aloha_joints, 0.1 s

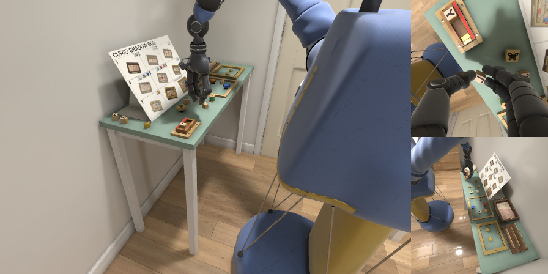R joints 138 27 -122 135 -56 26 -132, 521 -84 893, -1 0 -100, 82 -57 -1, 14, tips 0 -19 176, 15 15 176, -15 21 178. Torso joints 472. Base. Camera 204 686 1258, 29 -78 -56, -93 -36 1
[2.406, 0.477, -2.127, 2.351, -0.972, 0.445, -2.311, 0.09, 0.000, -0.019, 0.176, 0.015, 0.015, 0.176, -0.015, 0.021, 0.178, 0.472, 0.000, 0.000, 0.000]

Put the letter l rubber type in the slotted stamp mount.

[2.382, 0.448, -2.097, 2.329, -0.974, 0.450, -1.907, 0.00, 0.000, -0.013, 0.174, 0.015, 0.014, 0.176, -0.015, 0.012, 0.175, 0.473, 0.000, 0.000, 0.000]
